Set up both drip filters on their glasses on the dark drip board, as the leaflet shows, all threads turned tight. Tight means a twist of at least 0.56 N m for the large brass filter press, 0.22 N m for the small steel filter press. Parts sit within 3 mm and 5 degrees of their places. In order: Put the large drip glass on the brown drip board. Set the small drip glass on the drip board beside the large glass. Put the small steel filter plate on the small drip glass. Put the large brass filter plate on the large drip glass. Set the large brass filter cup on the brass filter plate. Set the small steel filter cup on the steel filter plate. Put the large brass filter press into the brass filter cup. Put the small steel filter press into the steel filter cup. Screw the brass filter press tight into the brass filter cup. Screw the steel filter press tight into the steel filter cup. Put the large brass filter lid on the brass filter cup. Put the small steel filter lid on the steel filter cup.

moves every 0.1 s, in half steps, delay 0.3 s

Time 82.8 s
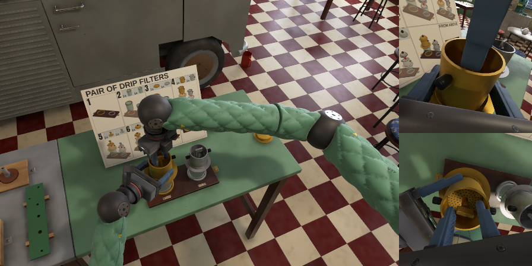C551 R477692375500600500558499582033e601658381 L478702377553526581584499445072e447745220

R501496496500388500500
R501496499500390500500
R503496500500388500500e496494499
R504496498499388501500
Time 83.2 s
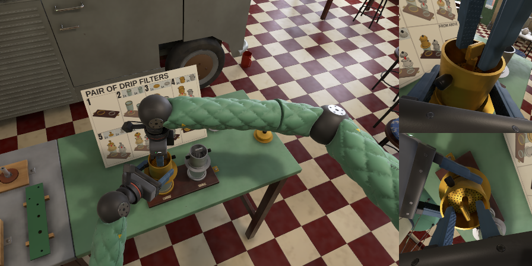C551 R477692375500600500478500598033e602653383 L478702377553526581584499445072e447745220

R503498497499390501500
R501496499500390500500
R501496499500388500500
R503496497500390500500
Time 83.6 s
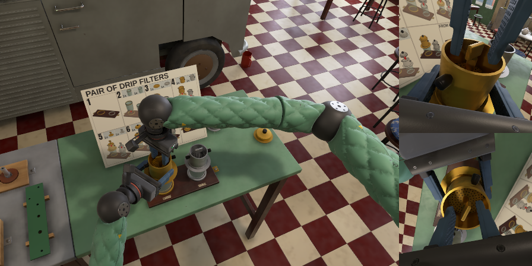C551 R477692375500600500413500549033e603650383 L478702377553526581584499445072e447745220

R504496498500388500500
R503496500500388500500e494502497
R503496500500388500500
R503498497500388500500
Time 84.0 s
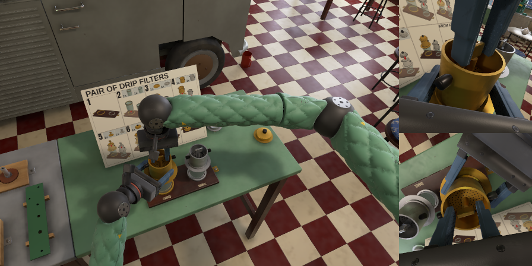C551 R477692375500600500405500468033e603646384 L478702377553526581584499445072e447745220

R503496497500396500500
R504498498500432500500
R503496500
hold
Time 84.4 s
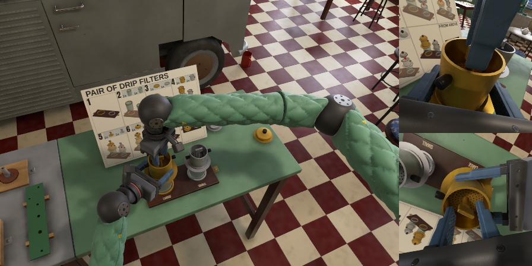C551 R477691375500600500459500409033e603644384 L478702377553526581584499445072e447745220

R501496499500500500467
hold
hold
hold
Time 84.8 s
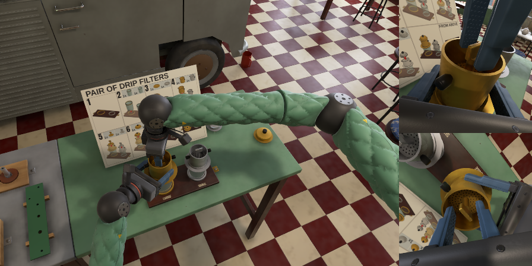C551 R477692375500600500488500401033e603643384 L478702377553526581584499445072e447745220

hold
hold
R503496500501508501500
R503496500501546501500
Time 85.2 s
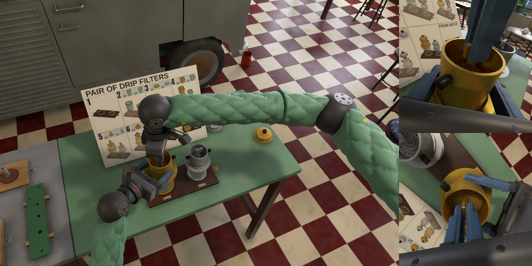C551 R477692375500600500488500401005e603643384 L478702377553526581584499445072e447745220

R501496499500588500500
R501496499500610500500
R503496497501614501500e493518496
R504496498501610501500
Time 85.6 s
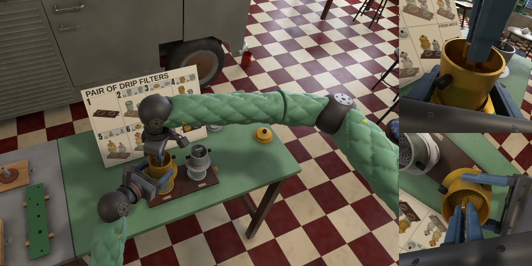C551 R477692375500600500466500406005e603643384 L478702377553526581584500445072e447745220

R504496498500612500500
R503496500500612500500
R503496500501614501500e488520495
R503496500503614500500
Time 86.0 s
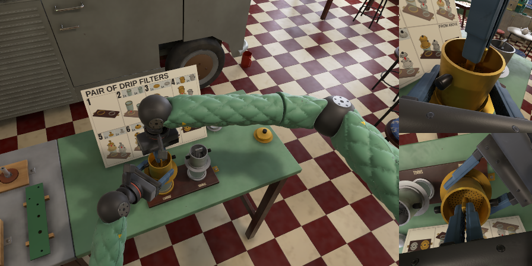C551 R477692375500600500407500462005e603646384 L479702377553526581584500445072e447745220

R503496500501612499500
R504496498500612500500
R504496498501614499500e490524493
R504496498501614499500
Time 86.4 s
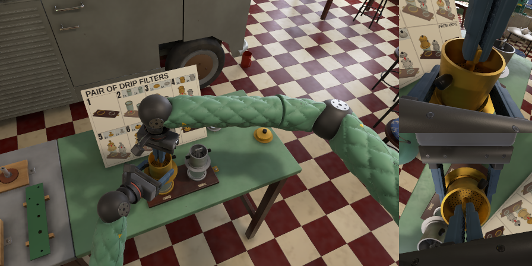C551 R477692375500600499410500544005e603649383 L479702377553526581584500445072e447745220

R504496498501614499500
R504496498501612499500
R504496498501612499500e488522492
R504496498500610500500
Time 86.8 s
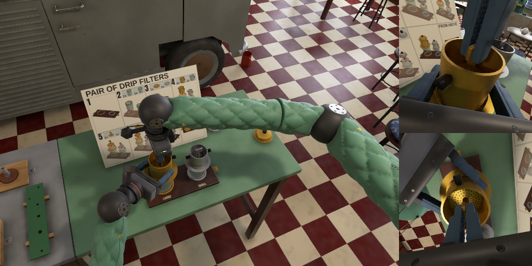C551 R477692375500600500473500596005e602653383 L479702377553526581584499445072e447745220

R504496498499612499500
R503496497499612499500e485528489
R503496497499614499500
R503496497500612500500
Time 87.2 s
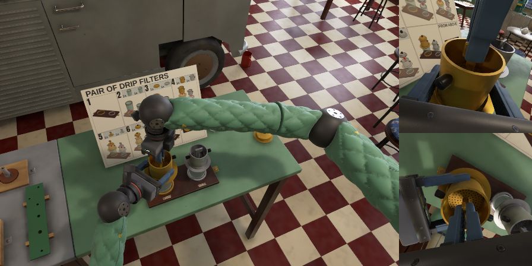C551 R477692375499600500553500585005e602657382 L479702377553526581584500445072e447745220

R503496497500612500500e484530488
R503496497499610499500
R504496498499610499500
R504494498500612500500e484534485
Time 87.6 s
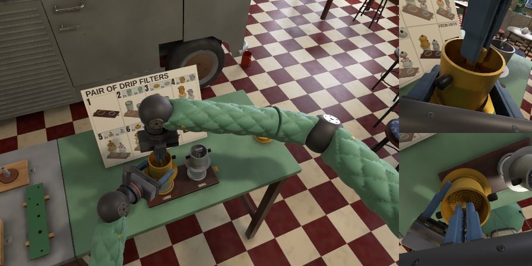C551 R477692375500600500599500516005e601662381 L479702377553526581584500445072e446745220

R503494497500610500500
R503496497500612500500
R503496497500604500500
R503496497500566500500
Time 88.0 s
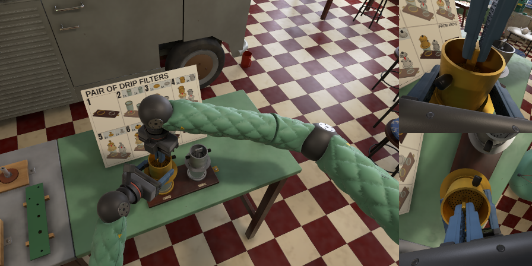C551 R477692375500600500578500438005e599669378 L479702377553526581584500445072e446745220

R503494500500524500500
hold
hold
R503494497
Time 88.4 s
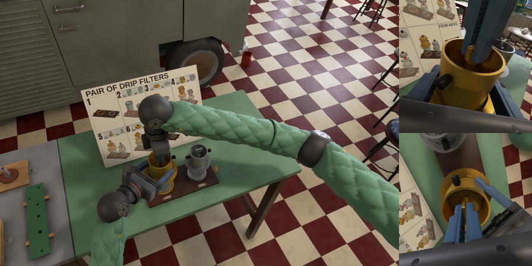C551 R477692375500600500530500405005e597674376 L478702377553526581584500445072e447745220

hold
hold
R503492497
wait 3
R503494497500500500528
hold
hold
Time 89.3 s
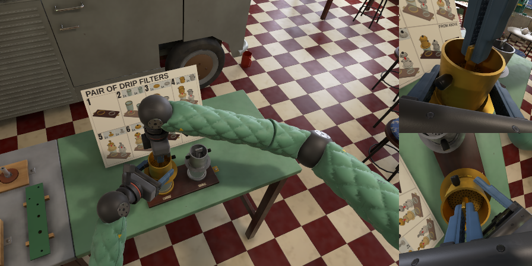C551 R477692375500600500530500404005e597674376 L478702377553526581584500445072e447745220

hold
R503498500500476500500
R503498500500432500500
R504496498500400500500e500474508
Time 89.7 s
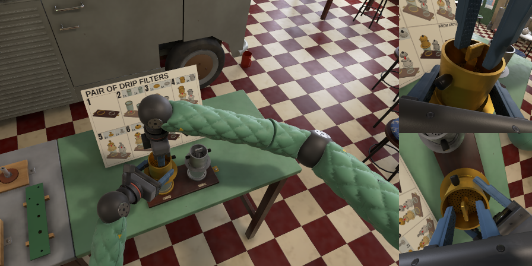C551 R477691375500600500530500404033e597674376 L478702377553526581584499445072e447745220

R504496498499390501500
R503496497499388501500
R501494499500388500500
R501496499500390500500
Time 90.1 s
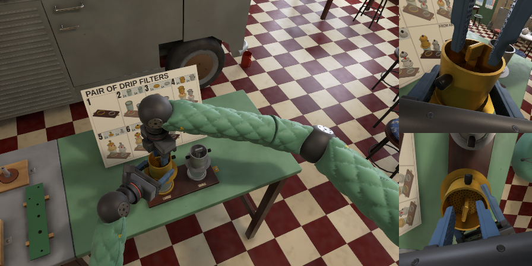C551 R477691375500600500575500434033e598670377 L478702377553526581584499445072e447745220

R501496499500390500500
R504498498500390500500e497482503
R504496498499390501500
R503498497499390501500
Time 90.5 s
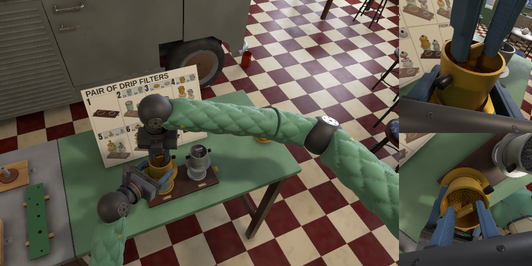C551 R477691375501600500599499511033e600663380 L478702377553526581584499445072e447745220

R501496499501388501500
R501494499500388500500
R503496500500390500500e494488500
R504496498499388501500
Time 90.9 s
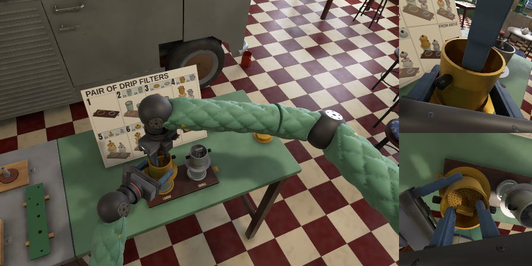C551 R477691375500600500558500581033e601658381 L478702377553526581584499445072e447745220

R503498497499386501500
R501496499500388500500
R501496499500388500500
R503496497500386500500
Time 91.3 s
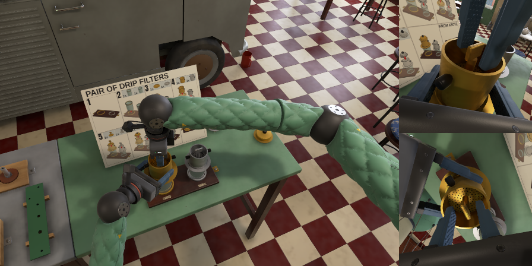C551 R477691375500600500479500598033e602653383 L478702377553526581584499445072e447745220

R504496498500388500500e493492499
R504496498500388500500
R501496499500388500500
R501496499500390500500
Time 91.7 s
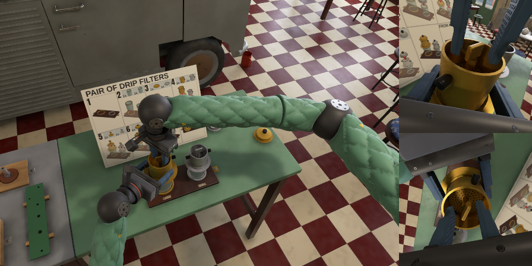C551 R477691375500600500413500550033e603649383 L478702377553526581584499445072e447745220

R501496499500388500500
R504496498500388500500e491500498
R504498498500390500500
R504498498500386500500
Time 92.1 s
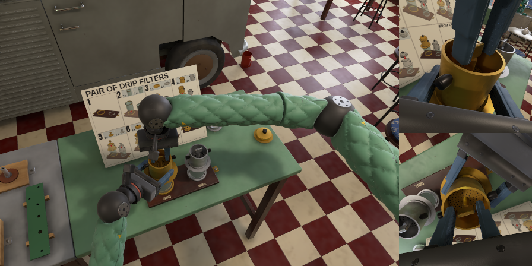C551 R477691375500600500405500468033e603646384 L478702377553526581584499445072e447745220

R501496499500388500500
R501496499500412500500
R501496499500456500500
hold
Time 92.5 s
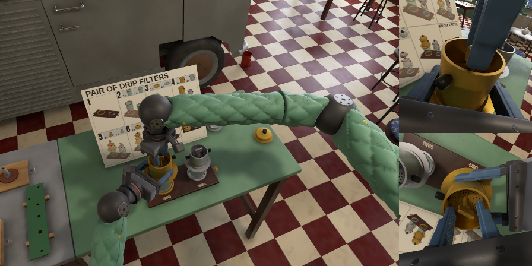C551 R477691375500600500459500409033e603644384 L478702377553526581584499445072e447745220

hold
R504496498500500500467
hold
hold
hold
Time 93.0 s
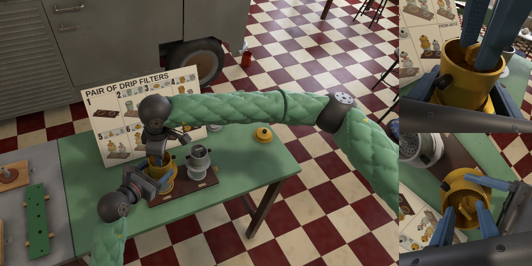C551 R477691375500600500488500401033e603642384 L478702377553526581584499445072e447745220

hold
hold
R501496499500522500500
R501496499500560500500
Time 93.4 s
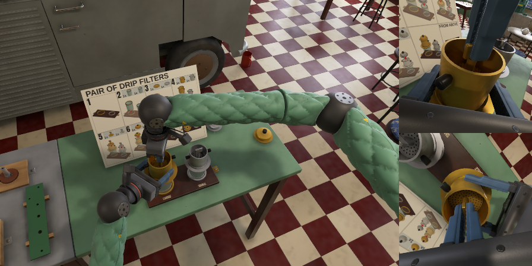C551 R477691375500600500488500401005e603642384 L478702377553526581584499445072e447745220

R501496499500586500500
R501498499501594501500e493518496
R501498499501594501500
R503496500500596500500
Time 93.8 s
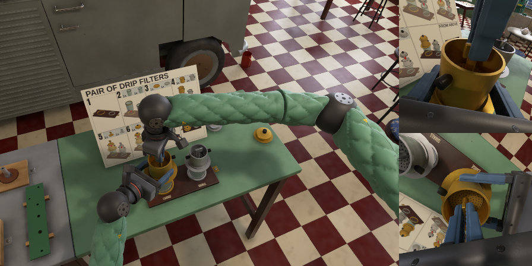C551 R477691375501600500460500408005e603643384 L478702377553526581584499445072e447745220

R503496500500596500500
R503496500501594501500e496520496
R503496500501594501500
R503496500500596500500
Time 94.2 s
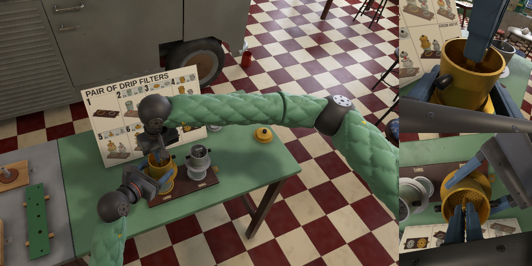C551 R477691375500600499410500456005e603645384 L478702377553526581584499445072e447745220

R503496500500596500500
R504496498501596499500
R506496500501576499500
R503496500500540500500
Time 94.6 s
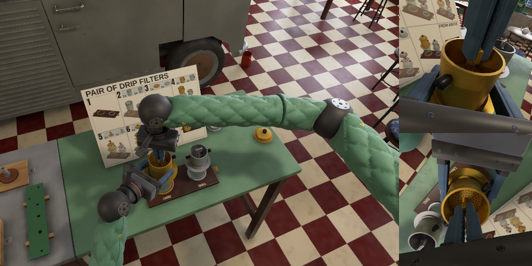C551 R477691375500600499403500525005e603648383 L479702377553526581584499445072e446745221

hold
hold
R504496498501506499525
hold
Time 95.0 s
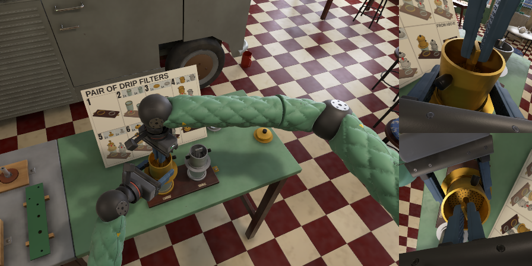C551 R477691375500600499421500561008e603649383 L479702377555526579582499443072e446744221

hold
hold
hold
R501498499
hold
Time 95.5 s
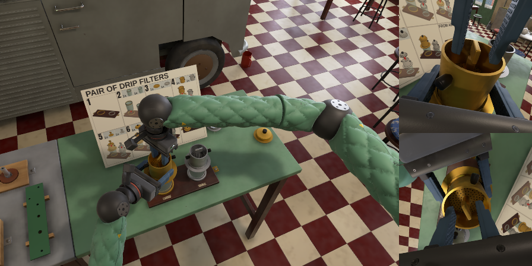C551 R477691375501600500422501563033e603649383 L478702377553526581584499445072e447745220

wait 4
R503498500
hold
hold
R503498497
hold
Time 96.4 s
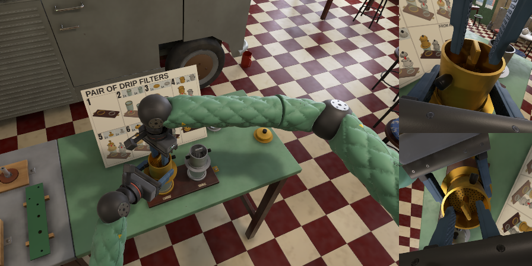C551 R477691375501600500423501564033e602649383 L478702377553526581584499445072e447745220

L504496498500500500522
hold
hold
L501496499
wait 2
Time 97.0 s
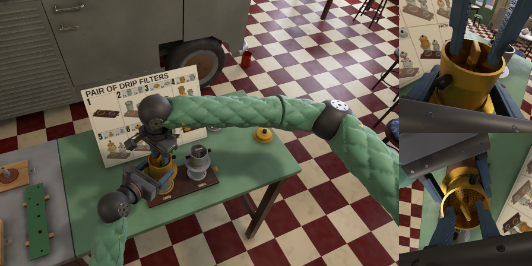C551 R477692375501600500423501564033e603649383 L479702377553526581584499445083e447745220

hold
R503482500 L495492488
R506466500500500503503 L484484473
R513450501496504507500e513500504 L470472449
R526446504492506515510 L464460435497502503478
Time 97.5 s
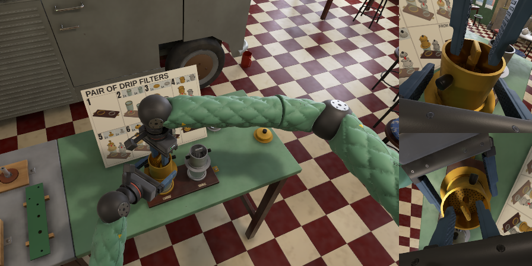C551 R477691375501600500423501564033e603649383 L478702377553526581584499445094e447745220

R539462511487510521500 L471436445492506512500
R547482513484514526506 L485416465485510519460
R550498516483514528500 L502414489480512525475
R549498517482514529506 L511422502477512525481e402406576
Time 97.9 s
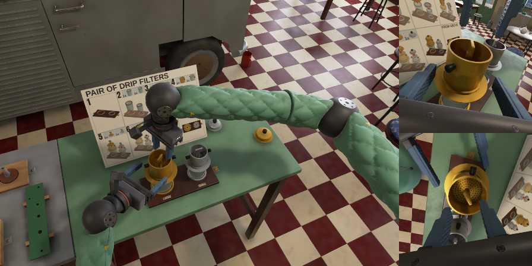C551 R480682376493600496425497566043e607648385 L471696366553528580583500445078e442741212

R548496516482514529500 L517436508477514525500e418408585
R547494513483514528505 L525450509477514528500e431412589
R549492511483514528500 L532468512477514528500
R547494513483514528506 L536484516477514525500
